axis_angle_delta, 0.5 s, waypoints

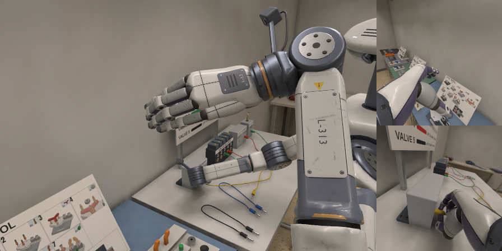R 667 -143 35, 44 -24 -87, -9 -97 22, 0, tips 13 37 105, 18 58 108, 6 45 63, -10 43 56, -22 42 51. L 337 433 617, 73 -16 -66, -41 -88 -24, 96, tips 15 12 123, 21 -106 124, 4 -106 125, -13 -107 122, -28 -104 102. Base. Camera 71 803 773, 52 -77 -37, -83 -56 -1

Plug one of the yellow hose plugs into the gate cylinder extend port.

right position: -0.5 0.1 0.1; rotation: -0.04 0.06 1.00 0.4; thumb: 0.8 2.1 -1.2; index: 0.4 -2.1 -1.4; middle: 0.0 -0.1 0.1; ring: 0.0 0.0 0.0; little: 0.0 0.0 0.0
left position: 0.5 0.0 -0.1; rotation: -0.10 0.99 0.00 0.2
base: 0.0 0.0 0.0
